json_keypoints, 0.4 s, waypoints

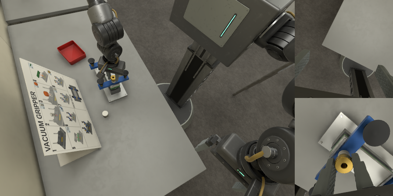R 477 -174 150, 0 0 -100, 59 -81 0, 27. L 533 342 434, 0 0 -100, 0 -100 0, 110. Base. Camera 714 205 840, -38 -25 -89, -73 68 12
{"right": {"points": [476.8, -174.2, 269.6, 463.0, -155.5, 149.5, 490.8, -193.4, 149.6]}, "left": {"points": [533.2, 342.6, 553.6, 533.1, 277.5, 433.7, 533.1, 407.5, 433.6]}, "base": [0.0, 0.0, 0.000]}

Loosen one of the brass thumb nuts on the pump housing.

{"right": {"points": [476.2, -175.1, 270.4, 457.5, -176.5, 150.4, 495.3, -173.7, 150.5]}, "left": {"points": [532.6, 342.5, 553.9, 532.6, 277.4, 434.0, 532.6, 407.4, 433.9]}, "base": [-0.1, 0.0, 0.000]}
